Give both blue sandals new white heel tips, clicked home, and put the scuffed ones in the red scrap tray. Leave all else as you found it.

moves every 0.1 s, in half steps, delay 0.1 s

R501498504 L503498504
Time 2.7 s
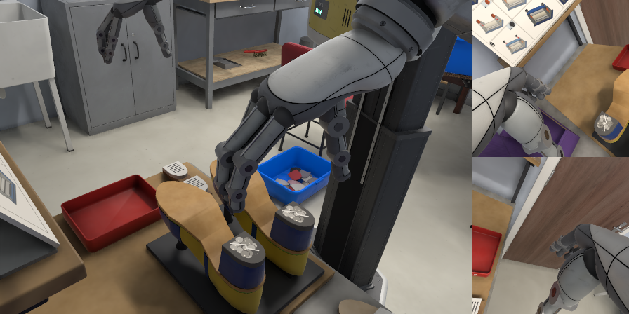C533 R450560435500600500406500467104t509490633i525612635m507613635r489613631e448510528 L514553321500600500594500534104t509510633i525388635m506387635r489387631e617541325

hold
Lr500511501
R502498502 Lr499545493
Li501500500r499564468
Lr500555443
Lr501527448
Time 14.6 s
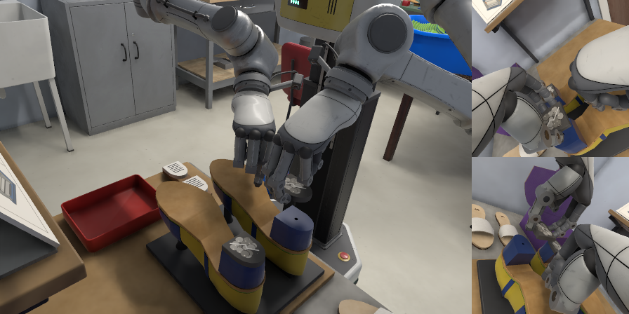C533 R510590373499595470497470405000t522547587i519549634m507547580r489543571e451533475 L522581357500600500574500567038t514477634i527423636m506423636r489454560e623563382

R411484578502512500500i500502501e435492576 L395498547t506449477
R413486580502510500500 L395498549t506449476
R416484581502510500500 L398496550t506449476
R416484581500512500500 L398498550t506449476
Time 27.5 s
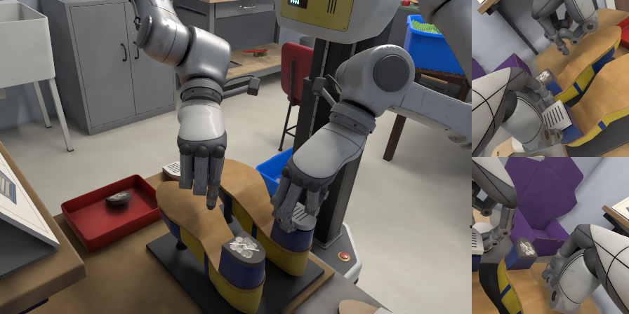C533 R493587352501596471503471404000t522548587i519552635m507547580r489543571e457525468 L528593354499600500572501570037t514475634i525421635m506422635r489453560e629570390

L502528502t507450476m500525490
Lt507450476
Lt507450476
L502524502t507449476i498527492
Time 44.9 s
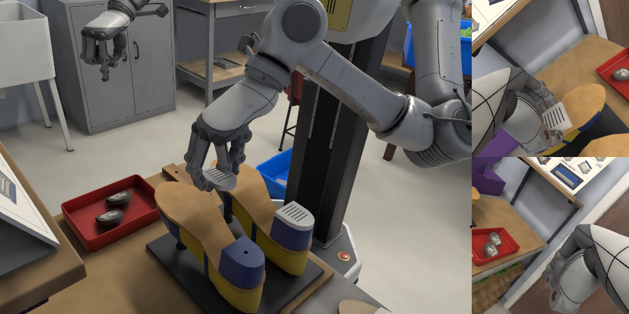C533 R428576445489596473463471412000t522547587i519551634m507547580r489543571e420508561 L498580354500600501575500567038t514476634i526422636m507423635r489454560e596570384

L542500412t504456482
L532500435t504456482
L522498455t504456482
L512498479t504456482
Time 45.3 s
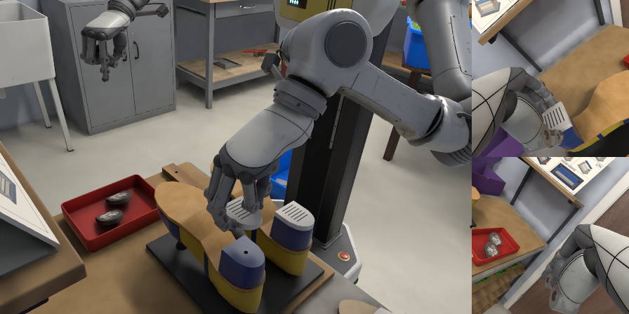C533 R428576445489596473463471412000t522547587i519551634m507547580r489543571e420508561 L505580338500600500574500567038t514476634i526422636m507423635r489454560e601567381

Lt504456482
Lt504456482
L500498502t504456482
L500500502t504456482
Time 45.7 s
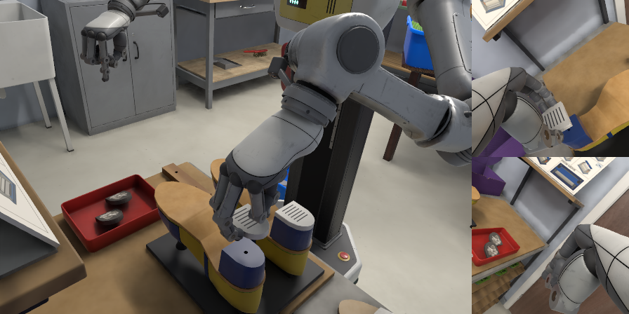C533 R428576445489596473463471412000t522547587i519551634m507547580r489543571e420508561 L506580336500600500574500567038t514476634i526422636m507423635r489454560e601566381

L503514504500496500500t504456482
L503530504500494500500t504456482
L503540504500494500500t503456482
L503538504t503456482
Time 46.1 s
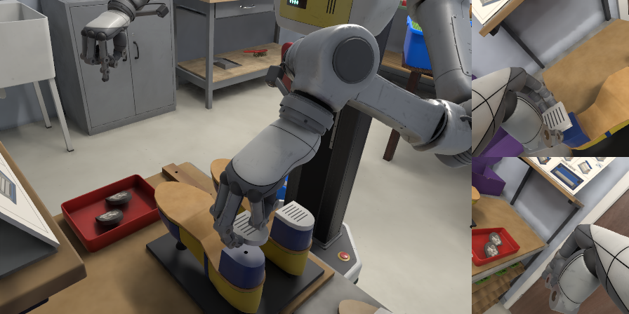C533 R428576445489596473463471412000t522547587i519551634m507547580r489543571e420508561 L507585336500600500572500569038t514476634i526422636m507423635r489454560e601569383

L503532504500498500500t503456482
L502526502t503456482
L504524499t503456482i496525492
L506524497t503456482
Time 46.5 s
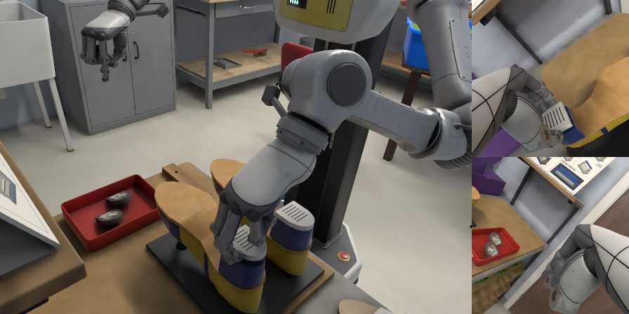C533 R428576445489596473463471412000t522547587i519551634m507547580r489543571e420508561 L507592336500600500571500570038t514476634i526422636m507423635r489454560e602572385

L504516499t503456482
Lt503456482
L504510499t503456482
Lt503456482
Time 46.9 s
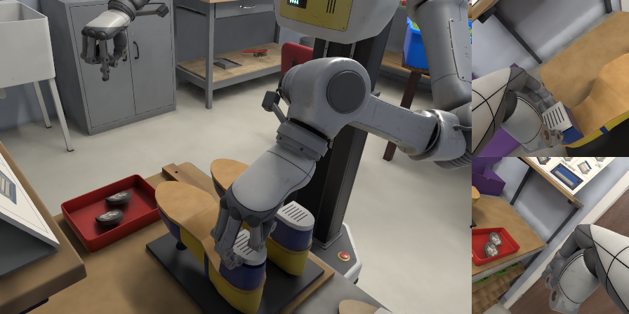C533 R427576445489596473463471412000t522547587i519551634m507547580r489543571e420508561 L507593336499600500571501570038t514477634i525423635m506423635r489454560e602572385

Lt504452479i498527491m500523491
L504514499t504449476i497528490m500525490
L506520499t505449476i497529490
Lt505448476
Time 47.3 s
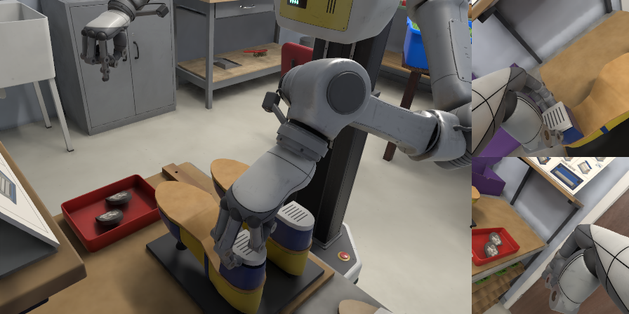C533 R428576445489596473463471412000t522547587i519551634m507547580r489543571e420508561 L507593336499600500571501570037t514477634i526423635m508423635r489454560e602572385

L504518499t505449476
L504518499t507449476i496528491m497526489
Lt507448476
Lt507448476
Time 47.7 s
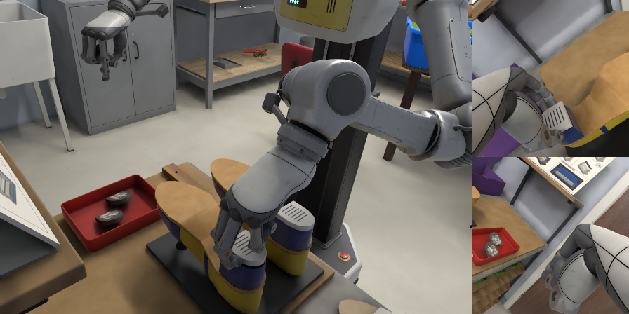C533 R428576445489596473463471412000t522547587i519551634m507547580r489543571e420508561 L507593336499600499571501570037t514477634i526423635m507423635r489454560e602573385

L506522499t507448476
L506526497t507448476
L506528497t507448476
Lt507448476
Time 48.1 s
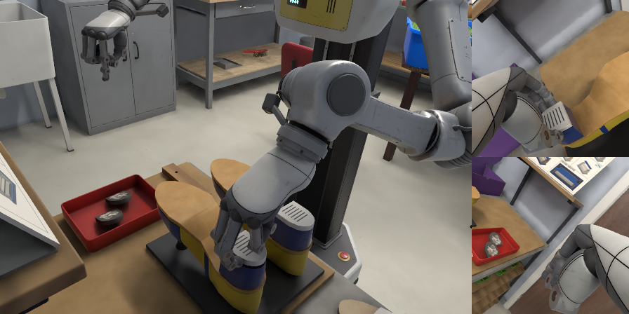C533 R428576446489596473463471412000t522547587i519551634m507547580r489543571e420508561 L507593336499600499571501570037t514477634i526423635m507423634r489454560e602573386

Lt507448476
Lt507448476
Lt507448476
L507528497t507448476
L507532497t507448476
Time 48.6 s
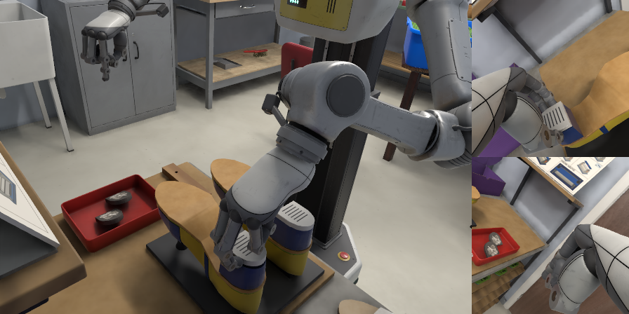C533 R428576446489596473463471412000t522547587i519551634m507547580r489543571e420508561 L507593336499600499571501570037t514477634i526423635m507424634r489454560e602573386

L507532497t507448476
Lt507448476
Lt507448476
Lt507448476
L506522499t507448476
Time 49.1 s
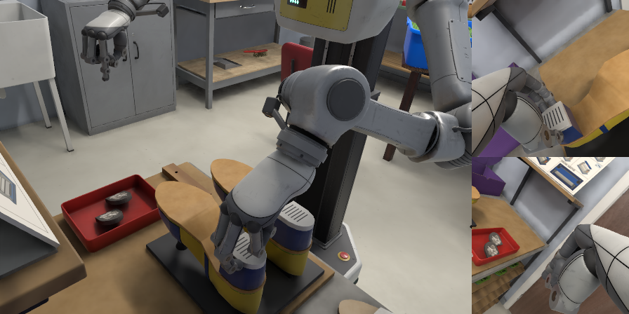C533 R428576446489596473463471412000t522547587i519551634m507547580r489543571e420508561 L507595336499600499571501570037t514477634i526423635m507424634r489454560e603573386

L504506501t507448476
L501492504t507448476
L501490504t507448476
L501490506t507448476
Lt507448475
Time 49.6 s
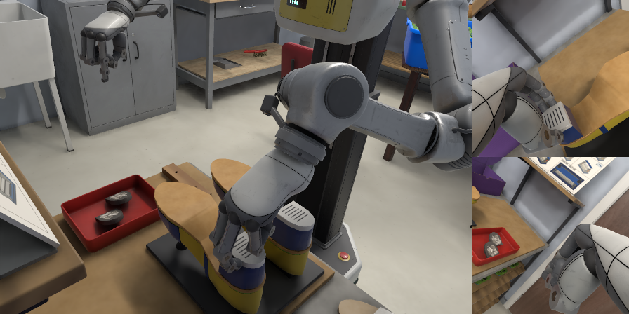C533 R427577445489596473463471412000t522547587i519551634m507547580r489543571e420508561 L506594336500600500571500570037t514477634i526423635m507423635r489454560e602573385

Lt507448475
L502494502t505459485i497521494m499520493
L502496502t501485497i499508498m500507498
Lt500501500i501500500m501500500
L502498502i500499500m500499500
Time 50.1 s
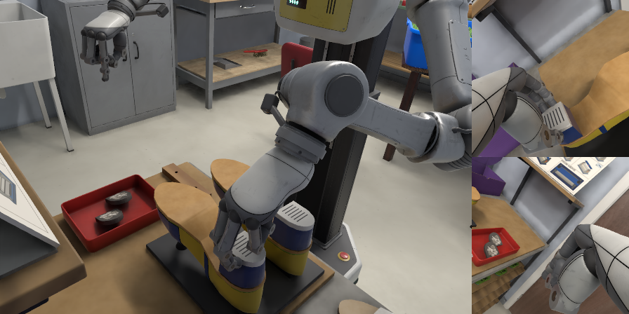C533 R428576445489596473463471412000t522547587i519551634m507547580r489543571e420508561 L507594336499600500571500570039t514478634i526422635m507423635r489454560e603573386

hold
Lt500500499i499499500m499500500
L502494502t499504500i500496500m500496500r500500501
L502480502t499507500i500491500m500491500r500502505
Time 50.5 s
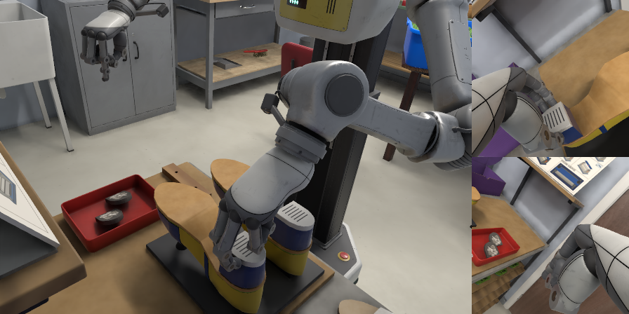C533 R428576445489596473463471412000t522547587i519551634m507547580r489543571e420508561 L507594336500600500571500570043t514480634i526420636m506421635r489454560e602573385

L503460504t499509500i500489500m500487500r500503507
L510434508t499508500i500489500m500488500r500503507
L519416515t499507500i500491500m500490500r500501506e505466475
L536414528i500496500m500495500r500500504
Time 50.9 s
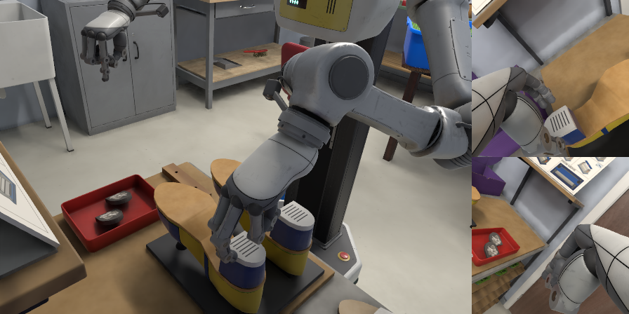C533 R428576445489596473463471412000t522547587i519551634m507547580r489543571e420508561 L508584337500600500571500570065t512489634i526408636m506407635r489457568e603568382

L548424536m500499500
L543444533i500501500m500502500
L531462523i500501500r500500501
L516482511
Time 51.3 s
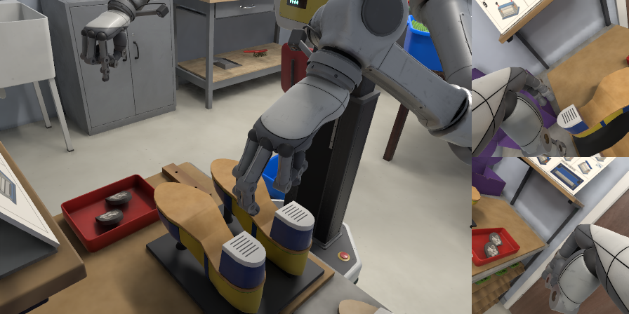C533 R428576445489596473463471412000t522547587i519551634m507547580r489543571e420508561 L516570343499600500571501570071t512492634i526405636m507405635r489457571e608565380

hold
L500498502
hold
hold
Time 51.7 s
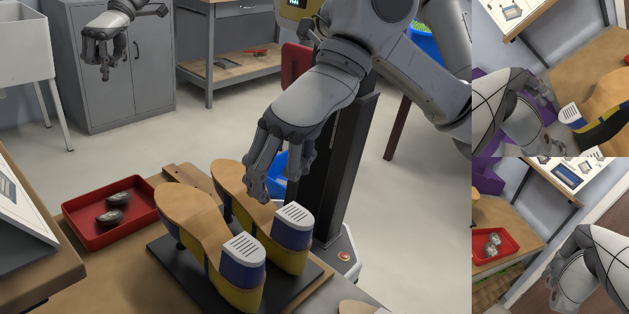C533 R427576445489596473463471412000t522547587i519551634m507547580r489543571e420508561 L517569344500600500571500570070t512492634i526406636m507406635r489457571e608564380

hold
hold
L501500504
hold
hold
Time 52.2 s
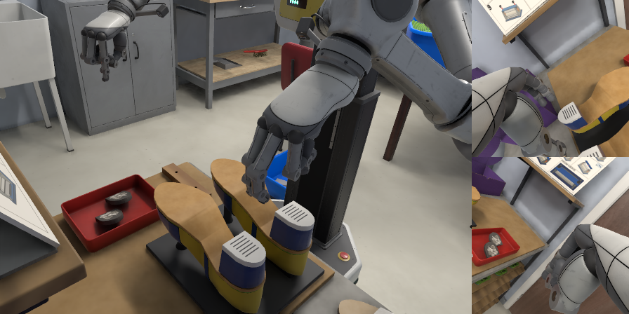C533 R428576445489596473463471412000t522547587i519551634m507547580r489543571e420508561 L517569344500600500571500570070t512492634i526406636m507406635r489457571e608564380

hold
hold
hold
hold
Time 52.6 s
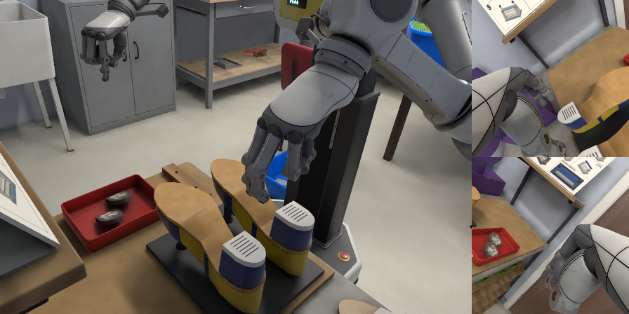C533 R428576445489596473463471412000t522547587i519551634m507547580r489543571e420508561 L517569344500600500571500570070t512492634i526406636m507406635r489457571e608564380

hold
hold
hold
hold
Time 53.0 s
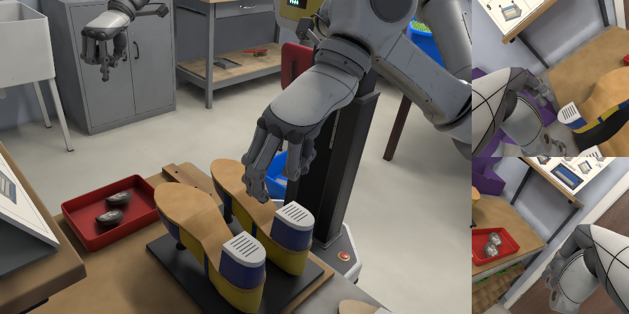C533 R428576445489596473463471412000t522547587i519551634m507547580r489543571e420508561 L517569344500600500571500570070t512492634i526406636m507406635r489457571e608564380

done
